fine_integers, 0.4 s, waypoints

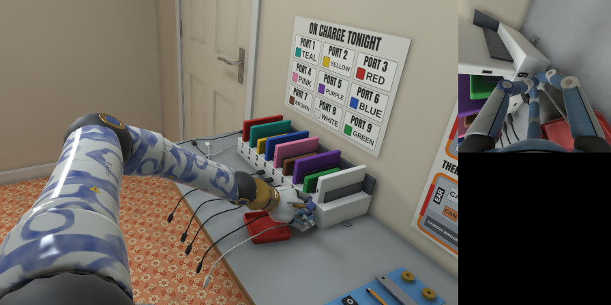R 613 364 813, 84 -1 -55, -55 0 -84, 3, tips 0 0 142, 13 5 145, -12 6 145. Base. Camera 90 -160 1367, 42 78 -47, 89 -46 4
61278,36407,81302,-16190,16276,-8818,292,0,36,14197,1314,493,14537,-1248,632,14506,0,0,0

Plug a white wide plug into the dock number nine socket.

62329,36395,81152,-16171,16250,-8848,1010,0,1078,13533,-1283,-722,12839,1199,-724,12832,17,3,-4
